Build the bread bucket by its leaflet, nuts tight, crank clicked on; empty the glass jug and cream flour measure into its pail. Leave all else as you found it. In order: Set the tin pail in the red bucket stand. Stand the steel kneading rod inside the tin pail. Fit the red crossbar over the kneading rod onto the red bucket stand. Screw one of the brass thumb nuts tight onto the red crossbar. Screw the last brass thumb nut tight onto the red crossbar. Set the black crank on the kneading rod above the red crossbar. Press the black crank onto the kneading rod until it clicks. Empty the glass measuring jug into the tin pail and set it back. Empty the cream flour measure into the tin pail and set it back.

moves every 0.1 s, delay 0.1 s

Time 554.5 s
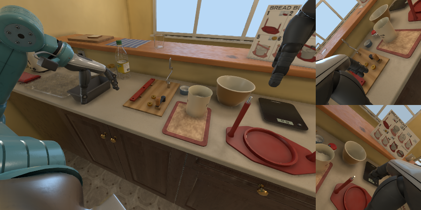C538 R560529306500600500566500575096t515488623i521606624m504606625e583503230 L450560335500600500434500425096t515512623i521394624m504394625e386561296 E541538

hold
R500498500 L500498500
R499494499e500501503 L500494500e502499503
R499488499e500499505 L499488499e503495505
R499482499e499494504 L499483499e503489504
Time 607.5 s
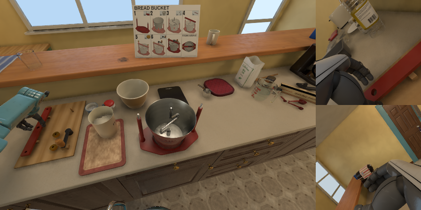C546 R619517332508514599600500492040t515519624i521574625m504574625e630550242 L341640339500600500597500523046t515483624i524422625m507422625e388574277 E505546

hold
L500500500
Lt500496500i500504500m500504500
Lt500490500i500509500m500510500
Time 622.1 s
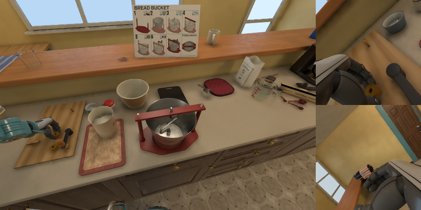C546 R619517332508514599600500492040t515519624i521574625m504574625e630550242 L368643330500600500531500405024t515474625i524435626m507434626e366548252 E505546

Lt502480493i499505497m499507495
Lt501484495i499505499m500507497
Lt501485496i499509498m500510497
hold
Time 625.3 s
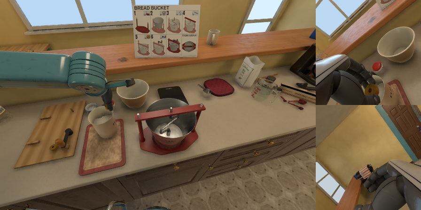C546 R619518332509514599600500491040t515519624i521574625m504574625e630550242 L455587327500600500548500412020t515470624i523436625m506434625e393533290 E505546

L559500498e562486526
L559500498500499500500e561481519
L556500498500498500500e560484513
L551500499e553495509
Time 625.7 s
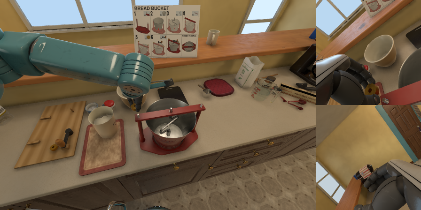C546 R619518332509514599600500491040t515519624i521574625m504574625e630550242 L483588326500600499551499414020t515470624i523436625m506434625e424526303 E505546

L539500499501499499500e540501505
L527500499e528501502
L513500499
L504500500
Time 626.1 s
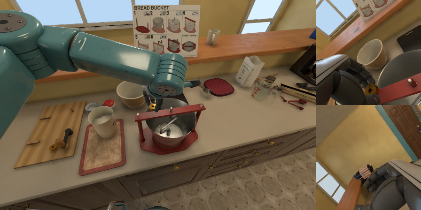C546 R619517332508514599600500491040t515519624i521574625m504574625e630550242 L495588326500600500552500414020t515470624i523436625m506434625e436526304 E505546

hold
L500500500
hold
B501497500
B504487500
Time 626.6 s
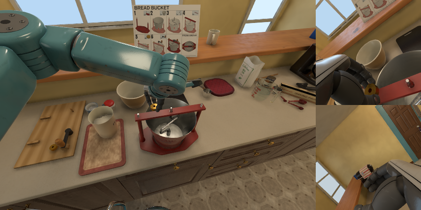C546 R619517332508514599600500492040t515519624i521574625m504574625e630550242 L496588326501600500551500414020t515470624i523436625m506434625e437526304 E505546

B508474500
B512461500
B515452499
L502500500499499501500 B518445499
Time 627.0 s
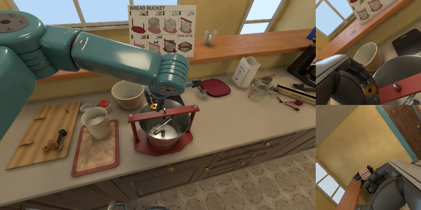C546 R619517332509514599600500491040t515519624i521574625m504574625e633550243 L496588326501600500551500414020t515470624i523436625m506434625e440526305 E505546

B519443500
B518444500
B516449499
B513457499
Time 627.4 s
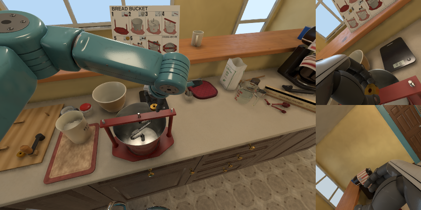C546 R619517332508514599600500492040t515519624i521574625m504574625e630550242 L495588326500600499552499415020t515470624i523436625m506434625e437526304 E505546

B510468500
B506481500
hold
hold
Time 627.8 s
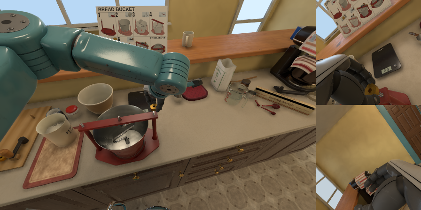C546 R619518332508514599600500492040t515519624i521574625m504574625e629550242 L495588326500600499552499415020t515470624i523436625m506434625e436526304 E505546

hold
hold
L502500501
hold
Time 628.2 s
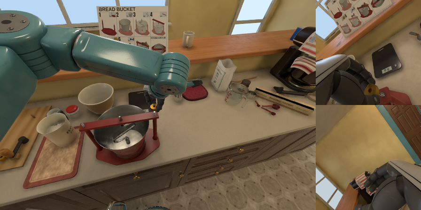C546 R619517332508514599600500492040t515519624i521574625m504574625e630550242 L496588326501600500552499415020t515470624i523436625m506434625e437526304 E505546

hold
L499503500
L499507501
L499509502
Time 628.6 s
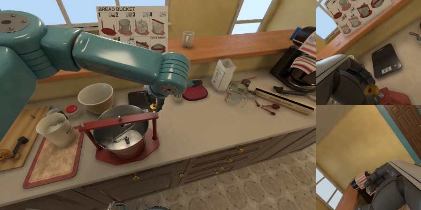C546 R619517332508514599600500492040t515519624i521574625m504574625e630550242 L495589326500600499552499415020t515470624i523436625m506434625e437527305 E505546

L498508502
L499507501
L499507500
L500507500
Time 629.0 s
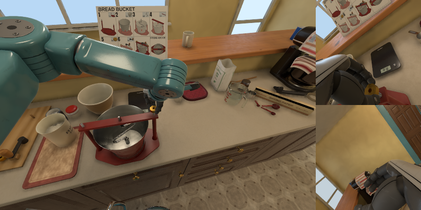C546 R619517332508514599600500492040t515519624i521574625m504574625e630550242 L495592327500600500552499415020t515470624i523436625m506434625e437528305 E505546

L500506500
L500503500
hold
L500500500
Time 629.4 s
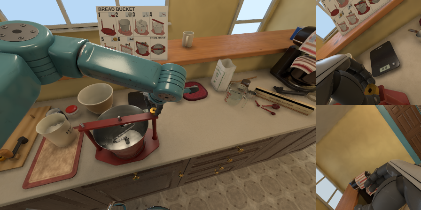C546 R619517332508514599600500492040t515519624i521574625m504574625e630550242 L495594327500600499552499415020t515470624i523436625m506434625e437529305 E505546

hold
hold
L500503500
L500506500500504500500
L500505500500522500500
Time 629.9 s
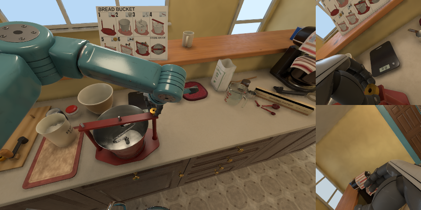C546 R619517332508514599600500492040t515519624i521574625m504574625e630550242 L495595327500600500550499414020t515470624i523436625m506434625e437530305 E505546

L500502499500542500500e465493496
L499500499500553500500
L499500499499556500500
L500500499499556500500e451499487
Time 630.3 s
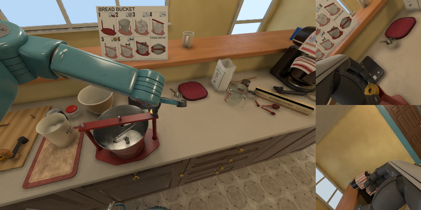C546 R619517332508514599600500492040t515519624i521574625m504574625e630550242 L495596326499600499485499401020t515471624i523436625m506434625e420529303 E505546

L500500499500555499500
L500500500500549499500e471496488
L499500500499543499500
L500500500499540500500
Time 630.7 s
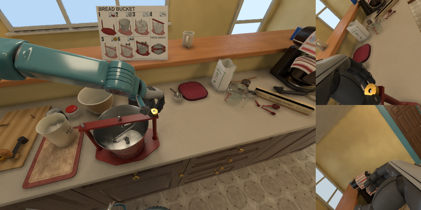C546 R619517332508514599600500492040t515519624i521574625m504574625e630550242 L495596326499600499429499430020t515471624i523436625m506434625e409528299 E505546

L500500500500538500500
L500500501501536500500t501477491i499509497m500513494
L500500501500537500500e499528504
L500500500500541500500
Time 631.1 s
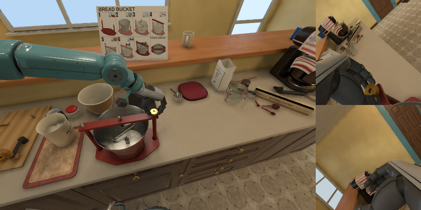C546 R619517332508514599600500492040t515519624i521574625m504574625e630550242 L494596326499600500402499483020t515471624i524437625m507435625e406533298 E505546

L500500500500545500500
L500500500500549500500
L501500501500553500500e540515514
L501500501500556500500
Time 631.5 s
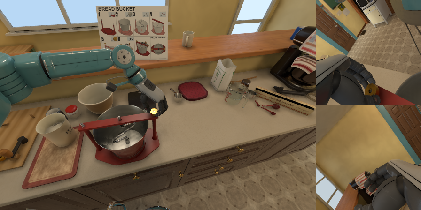C546 R619517332508514599600500491040t515519624i521574625m504574625e630550242 L494596326500600501408499540020t515471624i524437625m507435625e412541301 E505546

L501499500500557501500
L501499500500557501500e560500508
L501499500500556501500
L501499500500556501500
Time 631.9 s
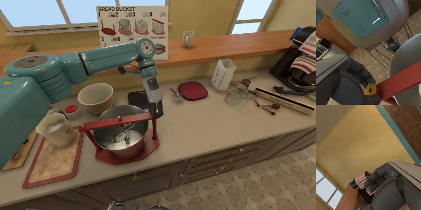C546 R619517332509514599600500491040t515519624i521574625m504574625e630550242 L494596327501600500475500597020t516471624i524436625m507435625e438544306 E505546

L502499500501557502500e552494495
L502499500501557502500e544485493
L502499500501556501500e533479493
L501499499500540501500
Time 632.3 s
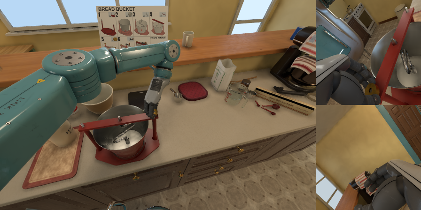C546 R619517332509514599600500491040t515519624i521574625m504574625e630550242 L494596327501600500543499590020t516471623i524436625m507435625e453542305 E505546

L501499499500519502500
hold
L501499499501501501500t499477492
hold
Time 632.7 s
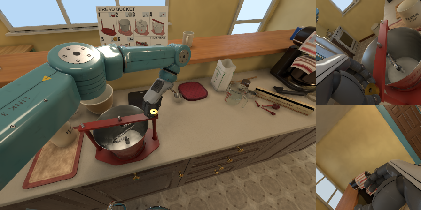C546 R619517332508514599600500492040t515519624i521574625m504574625e630550242 L494596327501600500565499576020t516471623i524436625m507435625e458538303 E505546

hold
Lt499485496i499506499m499508497
L501498499t500496499i500501499m500502499
Lt500501500i500499500m500499500
Lt500501500i500499500m500499500
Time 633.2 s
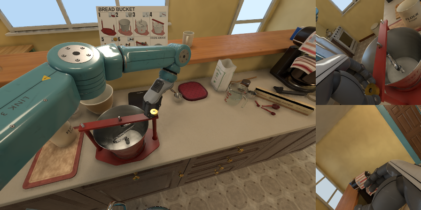C546 R619517332508514599600500492040t515519624i521574625m504574625e630550242 L494596327501600500565499576022t516472624i524435625m507434625e458538303 E505546

Lt500502500i500498500m500499500
Lt500502500i500498500m500498500
Lt500503500i500497500m500497500
Lm500498500
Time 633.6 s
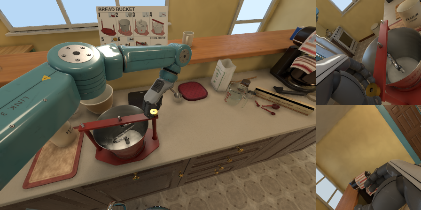C546 R619517332508514599600500492040t515519624i521574625m504574625e630550242 L494596327501600500565499576027t516474624i524433625m507432625e458538303 E505546

L499500500500494500500t500502500
L499500499500474500500m500499500
L499500500500455500500t499501500i499499500
L499500500500446500500e468503506
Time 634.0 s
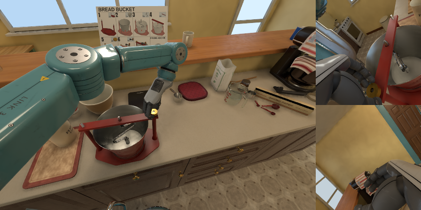C546 R619518332508514599600500492040t515519624i521574625m504574625e630550242 L494596327500600501536499593031t516476624i524431625m507430625e454540304 E505546

L499501500500444500500
L499500499500444500500
L500500499500444499500
L500499499500444499500e442497496
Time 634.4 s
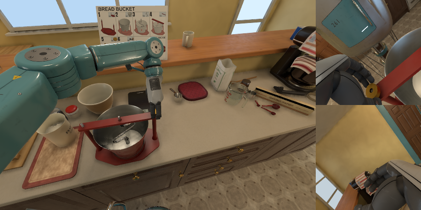C546 R619517332508514599600500492040t515519624i521574625m504574625e630550242 L494596327499600501467498595032t515477624i523430625m507429625e440540306 E505546

L500499499500445499500
L500499499500445499500e448489488
L500500499500446499500
L500500500500449499500e466475486
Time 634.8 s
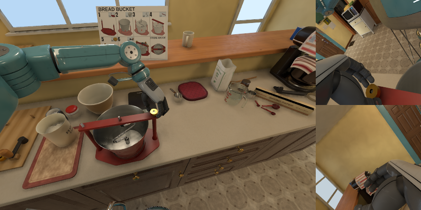C546 R619517332508514599600500492040t515519624i521574625m504574625e630550242 L494595326498600500406498534032t515477624i523430625m507429625e413536302 E505546

L500500500500452499500
L501500499500459499500
L501500499500467499500e503460491
L501500499500471499500e510460492
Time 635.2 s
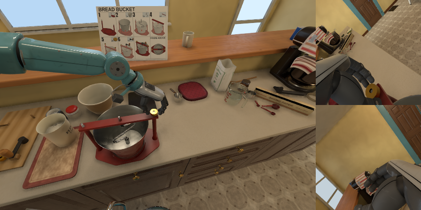C546 R619517332508514599600500492040t515519624i521574625m504574625e630550242 L495596327499600500403499475032t515477624i523430625m507429625e409522297 E505546

L500500499500471500500e509475495
L500500498499470500500e501496499
L500500500500467500500e496515504
L501499502501465500500e498526508
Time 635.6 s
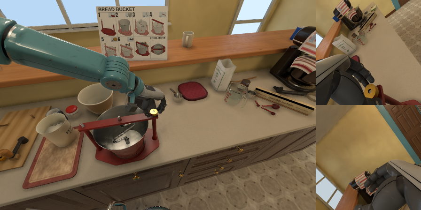C546 R619517332508514599600500492040t515519624i521574625m504574625e630550242 L494596326499600499423498437032t515477624i523430625m507429625e411518297 E505546

L501499502501458500500
L501500501500450500500
L501500501500446500500
L501500501501445500500m500501500e548499511
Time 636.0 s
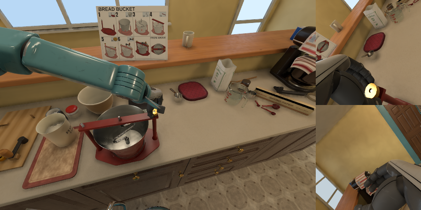C546 R619517332508514599600500491040t515519624i521574625m504574625e630550242 L495595327500600499479499402032t515477624i523430625m507429625e419524301 E505546

L500500501501444501500t500494500i500505500m500506500
L500500501500445501500t500492500i500508500m500508500
L501500499500460501500t501493499i500503500m500503499
L500501499500482501500t500502500i500501500m499500500
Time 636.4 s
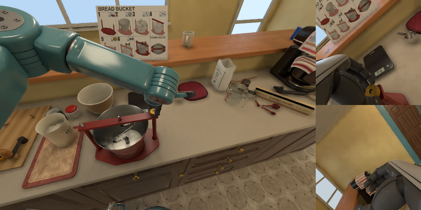C546 R619517332509514599600500491040t515519624i521574625m504574625e630550242 L495595327501600500544499410024t515473624i523435625m507433626e434524304 E505546

L500502499500511500500t501498500i500501500m499503499e493496499
L500501499499537500500t501488497i499507498m499509497
L499500499499552500500t502478493i499511497m500513496
L499500499500555500500t502476491i499512496m500514495e451496491
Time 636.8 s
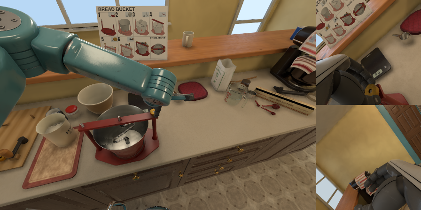C546 R619517332508514599600500492040t515519624i521574625m504574625e630550242 L495596327500600499511499401020t516471624i523437625m506434625e428524303 E505546

L499500499500556500500
L500500499500556500500t500477492e456499487
L499500499499551499500
L499500499499543499500e482494491
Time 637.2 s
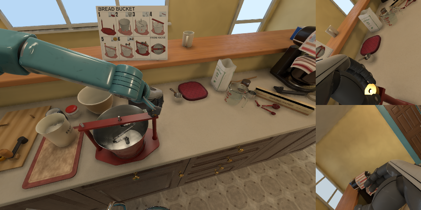C546 R619517332508514599600500492040t515519624i521574625m504574625e630550242 L495596326499600499438499422019t517470624i524437625m506435625e411524299 E505546

L500500500499538500500
L500500500500536500500
L500500501500534499500e493516501
L500500501500533499500e492533504
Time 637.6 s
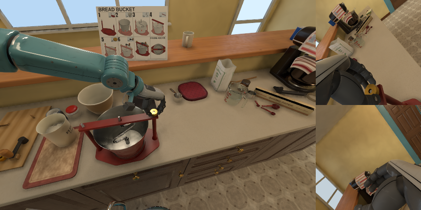C546 R619518332508514599600500492040t515519624i521574625m504574625e630550242 L494596326499600500409499458019t516470624i524438624m506435625e408522297 E505546

L500500501500535500500e496544506
L500500501500541500500e506548508
L500500501500547500500
L500500501500551500500
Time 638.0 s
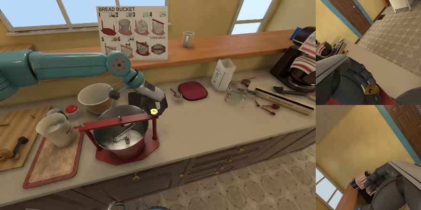C546 R619517332508514599600500492040t515519624i521574625m504574625e630550242 L494596326499600500401499510019t517471624i524438624m506435625e407538299 E505546

L500500501500554500500
L501500501500556500500
L501500501500557500500e558500511
L501499501500557501500
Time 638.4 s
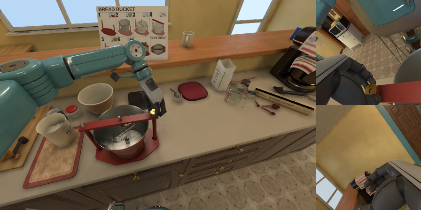C546 R619517332509514599600500491040t515519624i521574625m504574625e630550242 L494596327500600500436500577019t517471624i524438624m507435625e423546304 E505546

L501499501501556501500e559492503
L502499500501556501500
L502499500501556501500t498477491e549490495
L502499500501556502500e541483493
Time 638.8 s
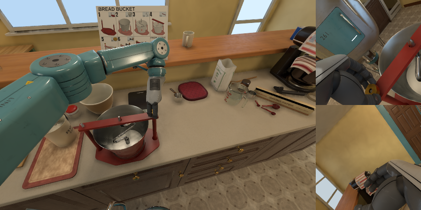C546 R619517332509514599600500491040t515519624i521574625m504574625e630550242 L494596327502600500510499599019t518471624i524438625m507435625e445544306 E505546

L502499500501553502500e531479493
L502499500500534502500
L501499499500514501500
L501499499
